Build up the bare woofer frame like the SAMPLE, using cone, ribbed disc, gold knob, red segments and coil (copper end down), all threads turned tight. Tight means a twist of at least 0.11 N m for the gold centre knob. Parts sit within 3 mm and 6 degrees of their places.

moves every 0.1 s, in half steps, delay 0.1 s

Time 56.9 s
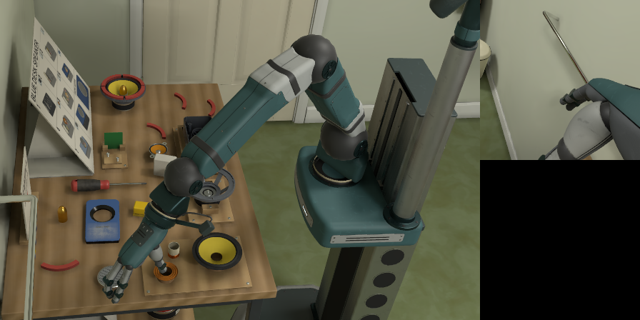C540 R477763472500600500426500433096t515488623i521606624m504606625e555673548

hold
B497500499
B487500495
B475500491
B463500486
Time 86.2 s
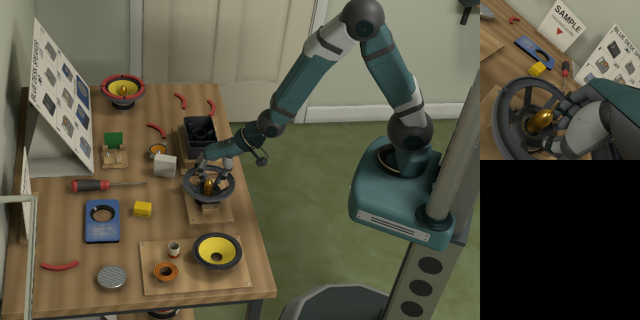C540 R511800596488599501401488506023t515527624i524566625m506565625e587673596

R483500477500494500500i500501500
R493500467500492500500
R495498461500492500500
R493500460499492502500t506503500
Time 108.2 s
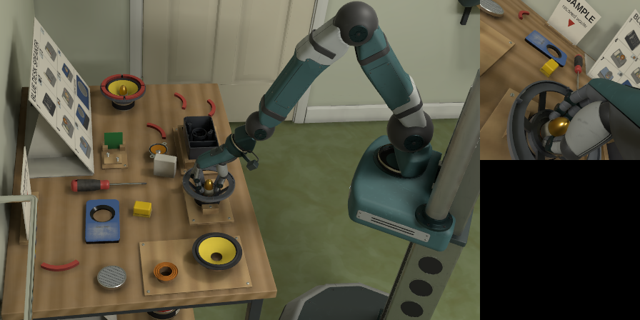C540 R510804590500600496400500506023t515527624i524564626m506564625e584675594

Rt500494500i500508500m500508500
Rt500494500m500507500
Rt500498500
Rt500499500
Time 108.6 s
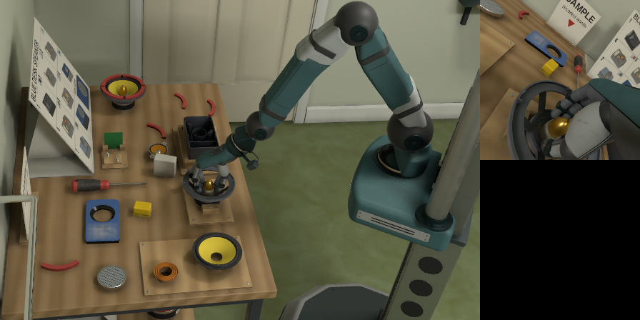C540 R510804590500600496400500506035t515522624i524572626m506571625e584675594

R500488500t500493500i500507499m500507500
R500464500t500492500i499507499m500508500
R500442500t500488500i499510500m500511500
R501432498t500483500i500517500m500517500
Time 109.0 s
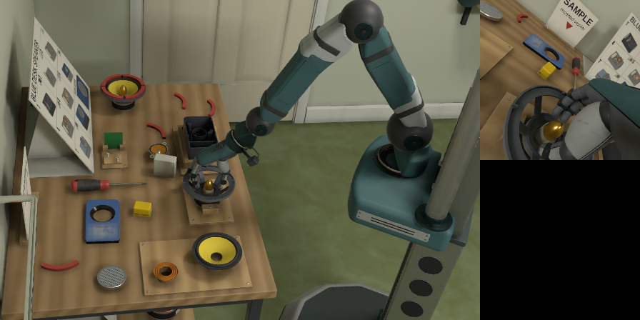C540 R510799590500600496400500506047t515516624i524578625m506578625e586674594

R493446477500494500500
R476470439500484500500i500509500m500509500
R464492409503478500500
R461500397503476500500
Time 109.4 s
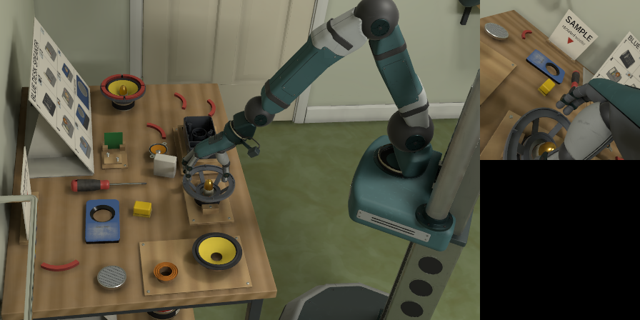C540 R507790582500600497400500499077t515501624i524593625m506593625e593669592

R463500394502476501500
R463500391502476501500
R463500388500478500500
R461500390500480500500
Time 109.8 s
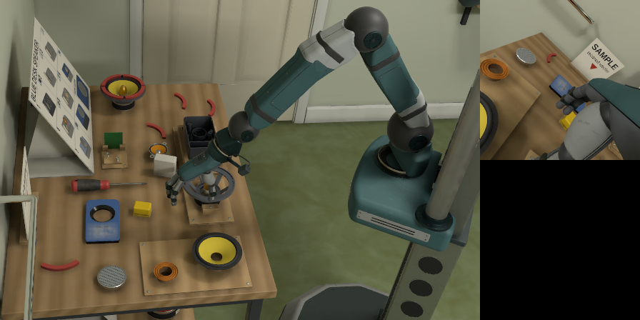C540 R499790560501600499402500481078t515500624i524593626m506593625e587673584

R463500391502480501500
R463500391502480501500
R465512395500482503500
R469530403500484503500
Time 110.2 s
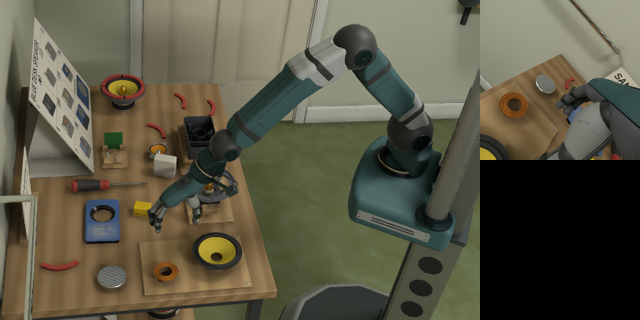C540 R491790538501600500406501466078t515500624i524593626m506593625e581680575

R478544427499488502500
R488552460
R497544485
R500522497
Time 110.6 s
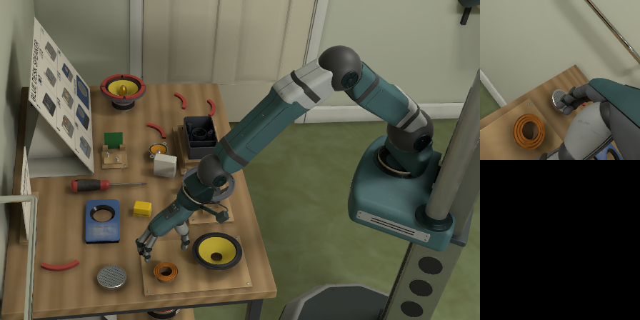C540 R486799525501600500408501460078t515500624i524593626m506593625e574689567

hold
hold
hold
R505520486500496500500
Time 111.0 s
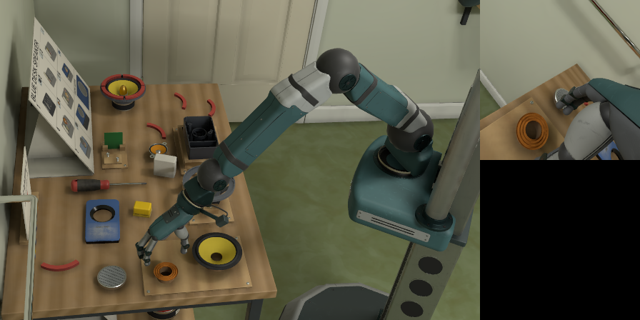C540 R486801525500600500408500460078t515500624i524593626m506593625e573691567

R511538476500494500500
R509548482
R505546494
R500528500
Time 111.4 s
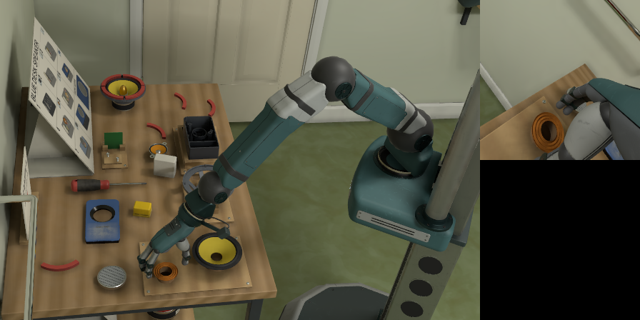C540 R488809522500600500409500458078t515500624i524593626m506593625e571694564

hold
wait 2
R500500500t500502500i500499500m500499500
R498500499t500507500i500495500m500494500
Rt500513500i500489500m500488500
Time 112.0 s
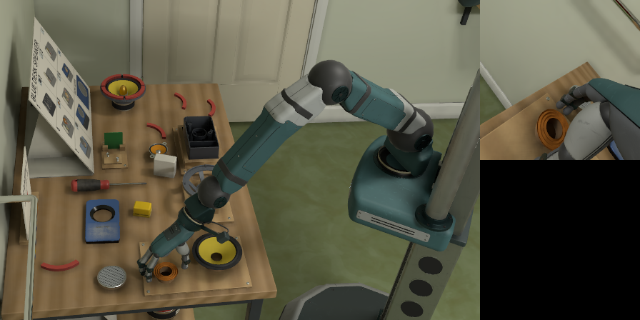C540 R488811522500600500409500458078t515500624i524593626m506593625e569696564

Rt500513500i500489500m500488500
Rt500511500i500489500m500489500
Rt500502500i500499500m500499500
Rt500506500i500499500m500498500
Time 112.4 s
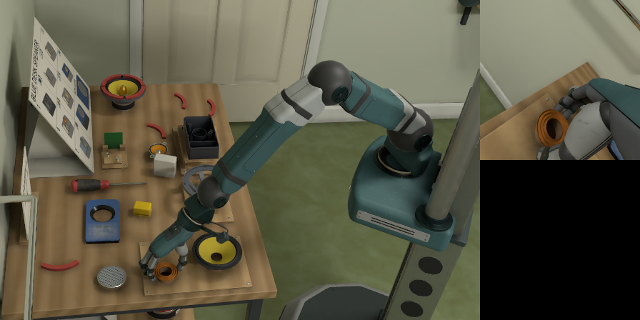C540 R488811521500600500409500458053t515513624i524581626m506581625e569697564

Rt501511499i500498500m500497499
Rt501512499i500495500m500495499
R500496500t501513498i499492499m500492498
R500478500
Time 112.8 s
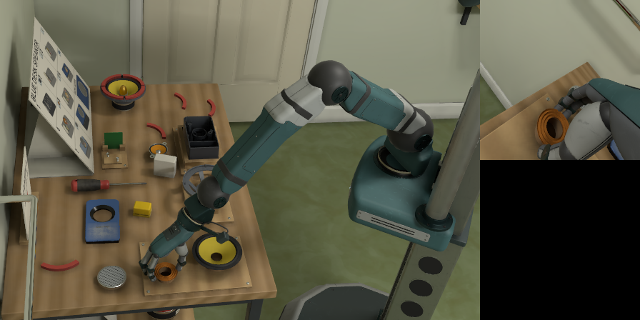C540 R488811521500600500409500458051t515515624i524582626m506581625e569697564

R500458500t500512499i499492499m500493499
R502444501t500509499i500493500m500496500
R502438504t501507500i500495500
R507428520500502500500t501505500m500499501
